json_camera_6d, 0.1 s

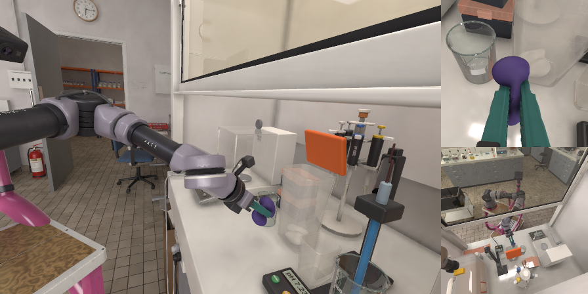R 124 182 557, 65 53 55, 50 25 -83, 10. Camera 404, 6 -97 -24
{"arm": {"position": [0.124, 0.182, 0.557], "rotation": [0.577, -0.810, 0.109, 0.501, 0.245, -0.830], "gripper": 0.010}}

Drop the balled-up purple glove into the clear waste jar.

{"arm": {"position": [0.130, 0.134, 0.534], "rotation": [0.478, -0.879, -0.007, 0.448, 0.250, -0.859], "gripper": 0.005}}
